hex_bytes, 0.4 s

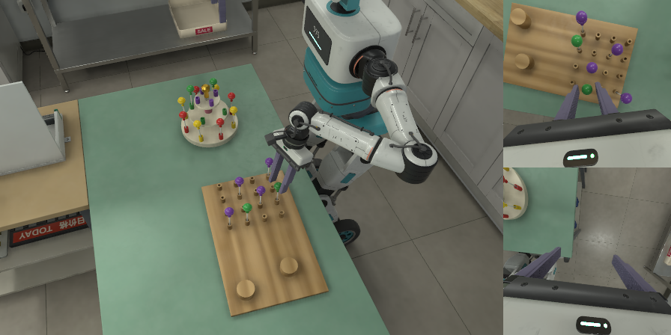R -131 916 1494, 0 100 0, -29 0 96, 128. L 79 1037 748, -21 97 -15, -58 0 82, 40. Base. Camera 1148, 0 79 62, 100 0 0

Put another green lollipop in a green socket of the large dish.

8008008008008008000007CC8098A5800800800AF4800800800
